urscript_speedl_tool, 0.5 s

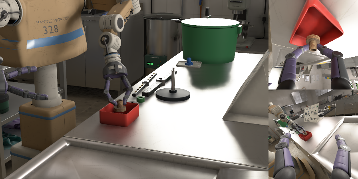R -288 362 1278, 89 14 44, 37 34 -86, 126, tips 0 -74 146, 0 74 147. L -54 511 1547, 16 84 -52, 95 0 30, 16, tips 0 16 145, 0 -17 146. Base. Camera 585, 0 29 96, 100 0 0

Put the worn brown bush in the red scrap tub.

speedl(in_tool([0.000, 0.000, 0.000, 0.00, 0.00, 0.00]), a=5) # right
rq_move(0) # right
set_thumb([0.000, 0.000, 0.000]) # right
set_index([0.000, 0.000, 0.000]) # right
speedl(in_tool([0.037, -0.001, 0.057, 0.00, 0.00, 0.00]), a=5) # left
rq_move(252) # left
set_thumb([0.000, 0.000, 0.000]) # left
set_index([0.000, 0.000, 0.000]) # left
set_base([0.000, 0.000, 0.000])
